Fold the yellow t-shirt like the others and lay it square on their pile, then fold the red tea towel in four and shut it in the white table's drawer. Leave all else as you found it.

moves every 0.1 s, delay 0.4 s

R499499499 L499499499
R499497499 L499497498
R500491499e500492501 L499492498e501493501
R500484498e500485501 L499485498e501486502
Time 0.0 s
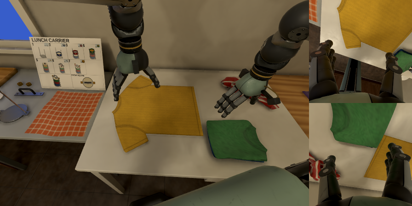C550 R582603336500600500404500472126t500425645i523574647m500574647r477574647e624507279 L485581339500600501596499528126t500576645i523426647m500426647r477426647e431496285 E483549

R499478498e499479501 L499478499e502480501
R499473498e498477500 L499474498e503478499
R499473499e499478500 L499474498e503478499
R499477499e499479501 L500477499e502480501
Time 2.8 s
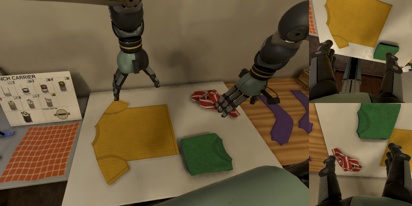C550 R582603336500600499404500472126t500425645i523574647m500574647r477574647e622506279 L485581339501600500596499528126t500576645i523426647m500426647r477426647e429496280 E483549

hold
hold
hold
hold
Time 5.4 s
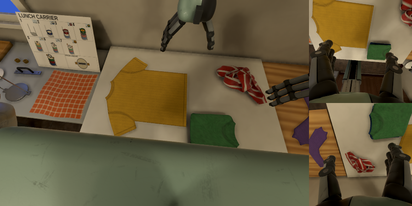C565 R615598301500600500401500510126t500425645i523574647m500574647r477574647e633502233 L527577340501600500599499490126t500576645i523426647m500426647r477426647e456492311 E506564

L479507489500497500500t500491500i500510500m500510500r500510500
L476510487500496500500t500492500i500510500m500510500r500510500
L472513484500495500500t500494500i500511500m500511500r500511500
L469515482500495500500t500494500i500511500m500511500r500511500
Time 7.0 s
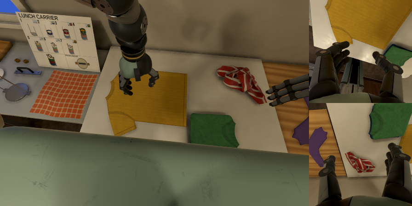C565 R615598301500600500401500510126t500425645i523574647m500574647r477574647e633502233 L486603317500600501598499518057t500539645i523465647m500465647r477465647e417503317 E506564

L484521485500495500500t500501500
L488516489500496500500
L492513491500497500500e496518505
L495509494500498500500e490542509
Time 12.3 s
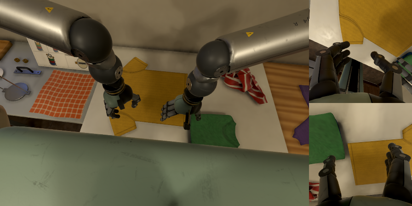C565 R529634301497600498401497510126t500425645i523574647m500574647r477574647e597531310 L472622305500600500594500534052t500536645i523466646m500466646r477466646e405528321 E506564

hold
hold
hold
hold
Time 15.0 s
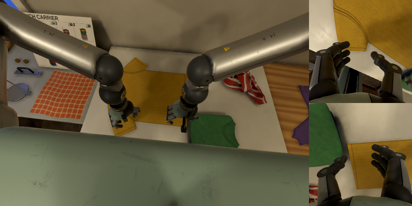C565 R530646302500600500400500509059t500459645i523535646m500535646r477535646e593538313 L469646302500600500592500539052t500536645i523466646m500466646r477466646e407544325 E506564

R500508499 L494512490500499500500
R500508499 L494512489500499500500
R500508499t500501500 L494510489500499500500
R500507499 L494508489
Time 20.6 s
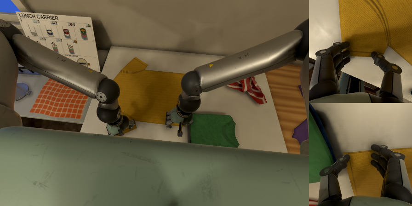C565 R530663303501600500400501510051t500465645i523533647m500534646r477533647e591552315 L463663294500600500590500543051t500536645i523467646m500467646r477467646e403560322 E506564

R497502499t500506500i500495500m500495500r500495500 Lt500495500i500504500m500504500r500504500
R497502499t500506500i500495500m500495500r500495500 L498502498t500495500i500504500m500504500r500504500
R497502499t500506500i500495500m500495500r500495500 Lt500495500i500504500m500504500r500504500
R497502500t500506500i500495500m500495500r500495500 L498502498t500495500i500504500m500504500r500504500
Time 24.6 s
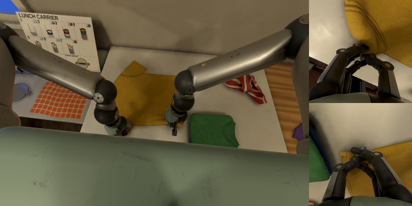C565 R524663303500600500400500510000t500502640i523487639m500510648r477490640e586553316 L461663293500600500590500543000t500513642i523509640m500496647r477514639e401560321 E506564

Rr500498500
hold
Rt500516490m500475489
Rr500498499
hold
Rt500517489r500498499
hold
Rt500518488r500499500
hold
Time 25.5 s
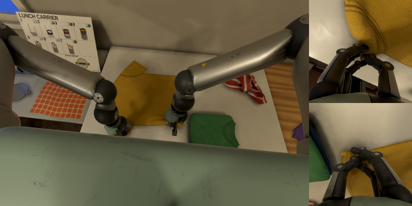C565 R524663303500600500400500510000t500502641i523487639m500510649r477488640e586553316 L461663293500600500590500543000t500513642i523509640m500496647r477514639e401560321 E506564

hold
R500502499t500518488 L499501499
R500501499 L499499500
R500498499 L499496502500501500500m500518492
R501495500 L500492503500502500500t500481490
R501493500 L501490503500502500500i500502500
R501492500 L501490502500502500500m500521490
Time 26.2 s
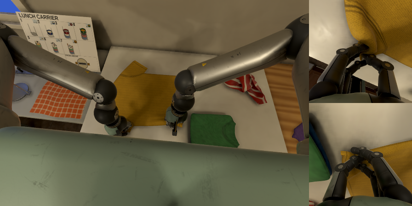C565 R524662303500600500400500510000t500502641i523487639m500511650r477487640e586553316 L461663293500600500590500543000t500512642i523509640m500495647r477514639e401560321 E506564

R500492500 L501490503500502500500
R500493500 L501490504500502500500i500502499
R501493500 L501490503500502500500
R501493500 L501491503500502500500
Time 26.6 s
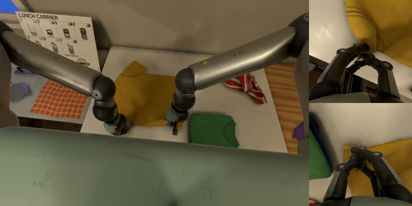C565 R524660303500600500400500510000t500503642i523487639m500512650r477487640e587552316 L461659294500600500591500541000t500509641i523510640m500493648r477514639e400557321 E506564

R501494500 L500493502
Rt500491503i500517507m500492496r500517507 L500495501
R500498499m500493496
R500499499t500492503
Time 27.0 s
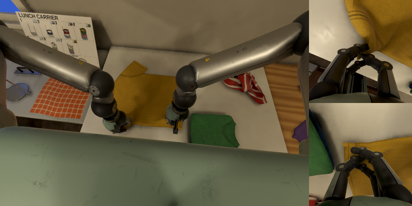C565 R525657304500600500401500510000t500503641i523487639m500512650r477487640e588549316 L461655296500600500593500538000t500509641i523511640m500493649r477514639e399554321 E506564

Rt500502499i500502501m500491496r500502501
Rt500498500i500502501m500496498r500502501
hold
Rt500499499r500502500
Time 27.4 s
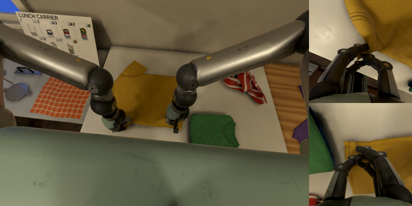C565 R525656304500600500401500510000t500497644i523500645m500510649r477500645e588548316 L461654297500600500593500537000t500509641i523511640m500493649r477514639e399552321 E506564

Rt500501499i500501500m500496498r500501500
Rt500502499i500499500m500495499r500499500 L501499499500501500500
Rt500503499m500495499r500499500
Rt500496500i500505500m500502499r500505500
R500500498t500480502i500521502m500511500r500521502
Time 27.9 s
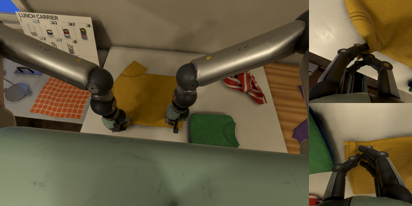C565 R525656304500600500401500510000t500494645i523503646m500508648r477503646e588548316 L461654297500600499593500537000t500509641i523511640m500493649r477514639e399552321 E506564

Rt500470501i500527501m500525500r500533501 L500500499
R500500497t500472500i500528500m500529499r500526500
R500501496t500479499i500519499r500518499
R500501495i500512499r500509499
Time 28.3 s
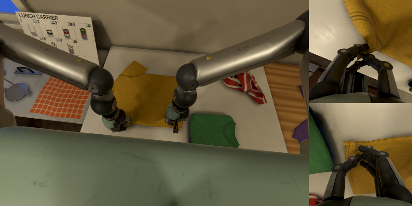C565 R525656304500600500401500510000t500492645i523506646m500509648r477506646e588548316 L461654297500600499593500537000t500509641i523511640m500493649r477514639e399552321 E506564

R500501495500500501500t500495499m500504499
R499501496
R500502496
R500502496
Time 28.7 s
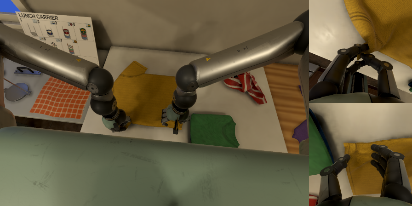C565 R524657303500600500400500510057t500463646i523535647m500537647r477536647e587549316 L461654297500600499593500537000t500509641i523511640m500493649r477514639e399552321 E506564

R500502496500500501500
R500502497
R500502498
R500502498
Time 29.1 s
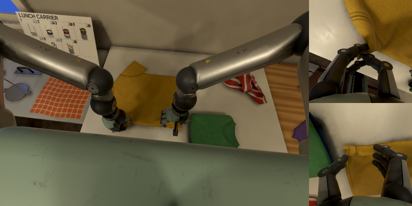C565 R524658301499600500401499510061t500460645i523539647m500539646r477539647e588550316 L461654297500600499593500537000t500509641i523511640m500493649r477514639e399552321 E506564

R500503499
R501503499
R501502499
R500502499
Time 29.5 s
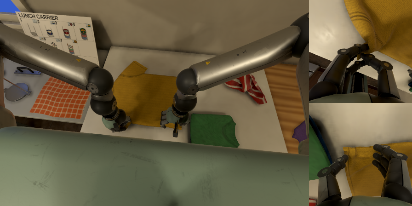C565 R524659301498600500401498510061t500460645i523539647m500539646r477539647e588551316 L461654297500600499593500537000t500509641i523511640m500493649r477514639e399552321 E506564

R500503499
hold
R500501499
R500501499
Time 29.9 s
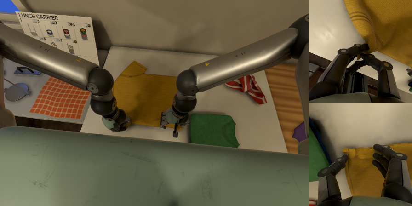C565 R524660301498600500400498510061t500460645i523539647m500539646r477539647e588552316 L461654297500600499593500537000t500509641i523511640m500493649r477514639e399552321 E506564

hold
hold
hold
R500501499
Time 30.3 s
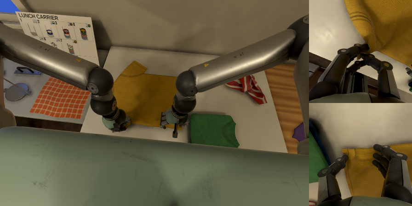C565 R524661301498600500401498510061t500460645i523539647m500539646r477539647e588553316 L461654297500600499593500537000t500509641i523511640m500493649r477514639e399552321 E506564

R501503499501500501500
R501504499
R501504499
R500504499
R500504499
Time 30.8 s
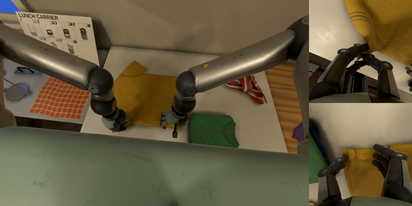C565 R524662301498600500401498510061t500460645i523539647m500539646r477539647e588553316 L461654297500600499593500537000t500509641i523511640m500493649r477514639e399552321 E506564

hold
hold
Rt500499501
R501502499
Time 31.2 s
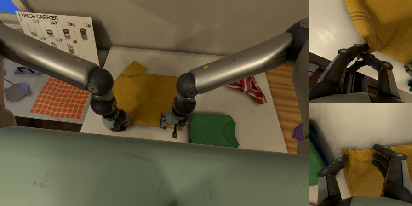C565 R524663301498600501401498510062t500460644i523539647m500539646r477539647e588555316 L461654297500600499593500537000t500509641i523511640m500493649r477514639e399552321 E506564

hold
hold
Rr500501499
Rt500499501
Rr500501500
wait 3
R501502499
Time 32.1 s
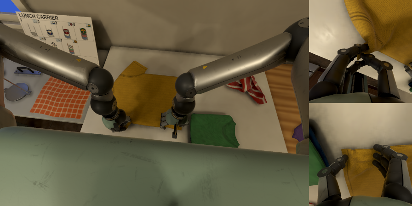C565 R524663301499600501400499510062t500460645i523539647m500539646r477540646e587555316 L461654297500600499593500537000t500509641i523511640m500493649r477514639e399552321 E506564

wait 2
R500502499t500502500i500497500m500497500r500497500
R499502499t500506500i500494500m500494500r500494500
R498502499500500500500t500510500i500491500m500491500r500491500
R498502499t500512500i500489500m500489500r500489500
R497502499t500512500i500488500m500488500r500488500
R497502499t500512500i500488500m500488500r500488500
R498502500t500512500i500488500m500488500r500488500
R498503500t500512500i500495500m500495500r500495500
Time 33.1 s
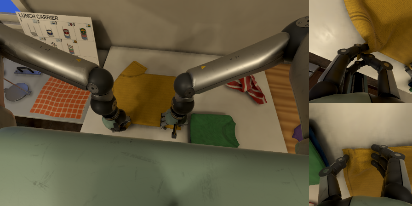C565 R523663301499600500400499510051t500464645i523533647m500533646r477533647e586555316 L461654297500600499593500537000t500509641i523511640m500493649r477514639e399552321 E506564

R498502499t500505500i500495500m500495500r500494500
R498502499t500505500m500496500
R498502499t500504499i500496499m500497499r500497499
R498502499t500510496i500494498m500494498r500494498
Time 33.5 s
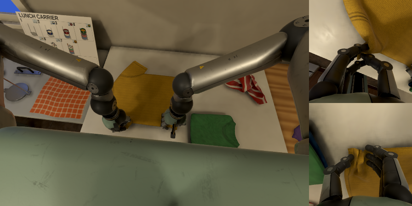C565 R522663301499600501400499510025t500477645i523519647m500519647r477520647e585555317 L461654297500600499593500537000t500509641i523511640m500493649r477514639e399552321 E506564

R498502499t500513494i500492497m500492497r500492497
R498502499t500510496i500494498m500494498
R498501499t500505498m500496499r500496499
R498501499t500501500i500499500m500498500r500499500
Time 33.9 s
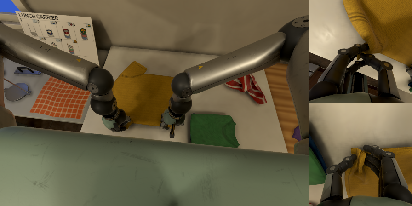C565 R521663301499600501400499510015t500483644i523515646m500516646r477517646e585555317 L461654297500600499593500537000t500509641i523511640m500493649r477514639e399552321 E506564

R499502499t500499501i500501501r500500501
R500502499t500498501i500502501m500499500r500501501
Rt500498502i500502501m500500501r500502502
R500503499t500497502i500502501m500501501r500503502
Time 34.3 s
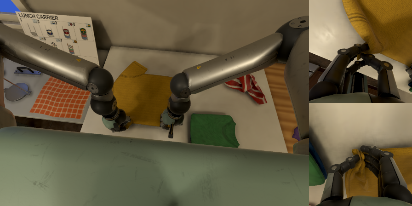C565 R520664301499600501400498510004t500490641i523509644m500512645r477511644e584556317 L461654297500600499593500537000t500509641i523512640m500493649r477514639e399552321 E506564

Rt500497502
hold
Rm500501501
Rt500497501
Rt500496502
Ri500501501
hold
Rt500499501i500499500r500502501
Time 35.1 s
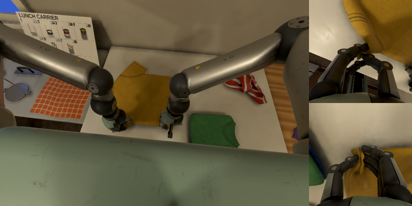C565 R519664301498600501400498510006t500488643i523512646m500512645r477511645e583556317 L461654297500600499593500537000t500509641i523512640m500493649r477514639e399552321 E506564

Rt500504499i500496499m500498500r500499500
Rt500509497i500494497m500495499r500497499
Rt500510496i500494497m500494498r500496499
Rt500509496i500495498r500496499
R502502498
hold
Rm500493499
Rt500508497
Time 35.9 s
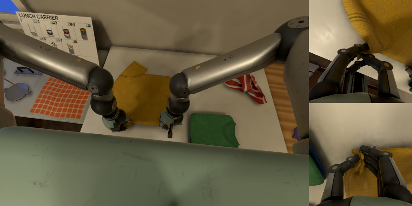C565 R519664301498600501400498510003t500490642i523507645m500511645r477509645e583556317 L461654297500600499593500537000t500509641i523512640m500493649r477514639e399552321 E506564

hold
Rm500493498r500497499
Rt500509496
R501502499m500492498
Ri500498499
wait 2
R501501499i500498500 L501498500
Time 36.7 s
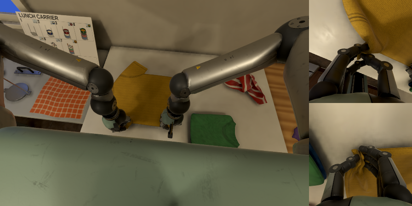C565 R519664301498600501400498510003t500491642i523505644m500512646r477507644e583556317 L461654297500600499593500537000t500509641i523512640m500493649r477514639e399552321 E506564

R502499499 L501497502501501500500
R502496500 L501495503501502500500
R503494501i500498499 L501494504500503500500
R503492502500500499500i500498499m500491497r500497499 L501493506500504500500
R503491502 L501493506500504500500
R502491502499500499500 L501492506500504500500
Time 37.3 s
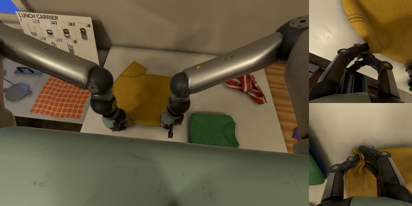C565 R520663301498600500400498510003t500492642i523505644m500512646r477507644e583556317 L461653297500600500593500536000t500509641i523512640m500493649r477514639e399552321 E506564

R502491503 L501492506501503501500
R503491504 L501493506501503501500
R503492503 L501493506500504500500
R503493504 L501493506500504500500
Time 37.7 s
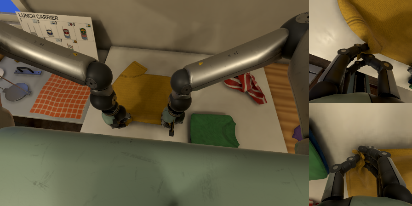C565 R521660302499600500400499510003t500492642i523504644m500512647r477507644e584553317 L462650300500600500595500530000t500509641i523512640m500493649r477514639e398549320 E506564

R503493504 L501494505500503500500
R502494503 L501495503500502500500
R501496502 L500496502500502500500
hold
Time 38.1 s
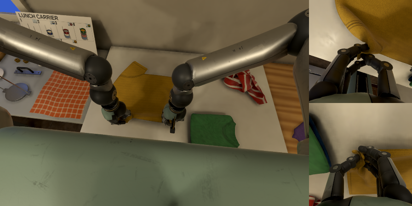C565 R521656304500600499401500510003t500492642i523504644m500512647r477507644e585550317 L462647303500600500597500525000t500509641i523512640m500493649r477514639e398546320 E506564

hold
R501500499
hold
hold
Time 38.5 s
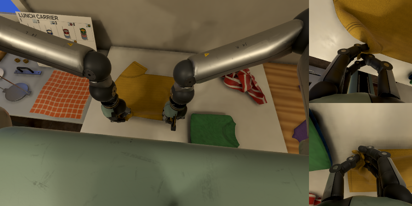C565 R522654306500600499401500510003t500492642i523504644m500512647r477507644e587548316 L462645305500600500598500522000t500509641i523512640m500493649r477514639e397545320 E506564

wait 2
R501499500 L501498500500501500500
R501498501 L501497502500502500500
R501497503499499500500 L501496505499504500500
R501496505497499500500 L501494508498505500500
R501495507496500501500 L502493511498507500500
R502495508496500501500 L502493513497509499500e499491498
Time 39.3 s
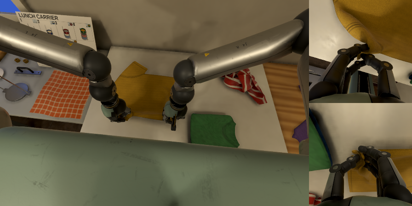C565 R522654306500600499401500510003t500492642i523504644m500512647r477507644e587548316 L462645305500600500598500521000t500509641i523512640m500493649r477514639e397544320 E506564

R503496509496500500500 L502493516496511499500
R502496510495500500500 L502493518496512500500
R502497511495500501500 L502495518496512500500
R502498511495500501500 L502498518496512499500
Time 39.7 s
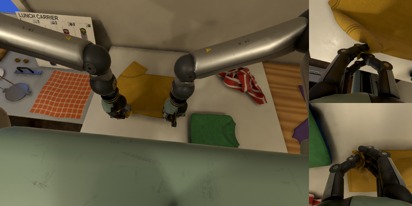C565 R522653308499600496400500510003t500492642i523504644m500512647r477507644e588547316 L462643309500600498599501513000t500509641i523512640m500493649r477514639e397543319 E506564

R502499510494499500500 L502500518495511499500
R502500509494499500500 L502502518495509499500
R502502509494500501500 L502505519495509499500t500484491
R502503509494500501500e495501502 L503506519495509499500
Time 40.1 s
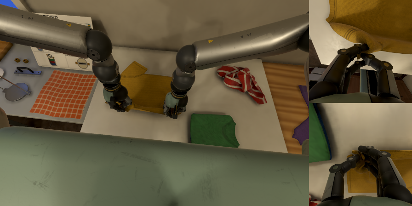C565 R523651313499599488400500510003t500492642i523504644m500512647r477506644e590546315 L463641317499600492600500495000t500509641i523512640m500493649r477514639e397539319 E506564

R502503508494500501500e493500503 L504507519496509499500
R502503508493500501500 L503508519496509498500
R502504508493500501500 L503509518495509498500m500522489
R501504508494500500500 L503510517495509499500t500484491
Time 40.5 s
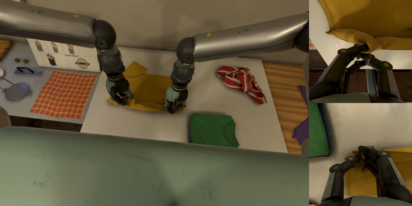C565 R524652317498598479400500509003t500492642i523504644m500513647r477506644e589547315 L464642325499599484598498480000t500509641i523511640m500493649r477514639e400540321 E506564

R501503507494500500500 L503509518496508499500
R501504506494500501500 L502509517496507498500
R502505506494500501500 L502511516496507498500
R501506506494500501500 L502512516496507498500
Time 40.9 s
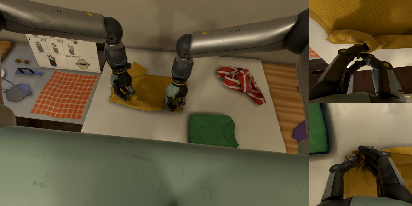C565 R524655321497595469400500509003t500492642i523504644m500513647r477506644e586549316 L465647333499597476594493467000t500508641i523511640m500493649r477514639e406542324 E506564

R501506506494500501500 L503512515496506498500
R501505505495500500500 L502511513497505499500
R501504503496500500500 L502509510498504499500
R501503502497499500500 L502507507498504499500
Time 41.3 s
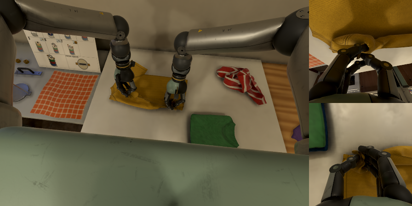C565 R525657324496592460400500509003t500492642i523504644m500513647r477506644e581551317 L466652341498595470590489457000t500508641i523511640m500493649r477514639e414545327 E506564

R501502501 L500505504
R501501500499500500500 L500503503500501500500
L500501501500501500500
R500500499
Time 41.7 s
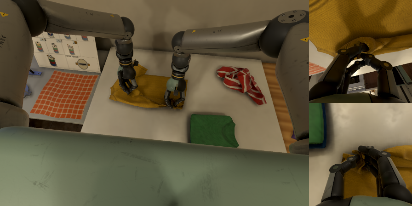C565 R525659326495588452400500510003t500492642i523504644m500513647r477506644e576554318 L467657347497594465585484451000t500508641i523511640m500493649r477514639e423548329 E506564

R500500499 L500499499500500500500
hold
hold
R501498498 L500497497500499500500
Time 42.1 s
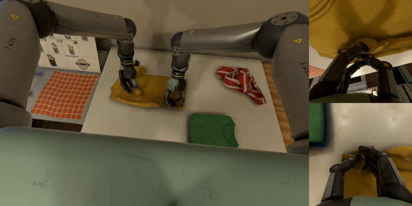C565 R525660327495587450400500509003t500492642i523504644m500513647r477506644e574555319 L467659349497593463584483448000t500508641i523511640m500493649r477514639e426550330 E506564

R501496497501500500500 L500494496501499500500
R500493497502500500500 L500490494502498500500
R500491496503500500500 L499488491503497501500
R500490494504500500500 L498485489503496501500
R500488492505500499500 L498483487503495501500
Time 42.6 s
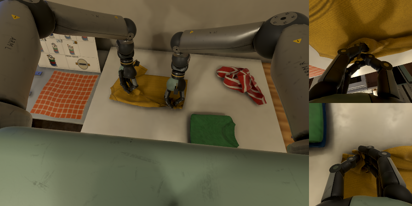C565 R525660327495587451400500509003t500492642i523504644m500513647r477506644e574555319 L467658349497593463584483449000t500508641i523511640m500493649r477514639e426550330 E506564

R499486491505501499500 L498480485504494502500
R499485490506501499500 L497479482505493502500
R500486488507500500500 L498478481506492502500
R500487487507500500500 L497480479506492502500
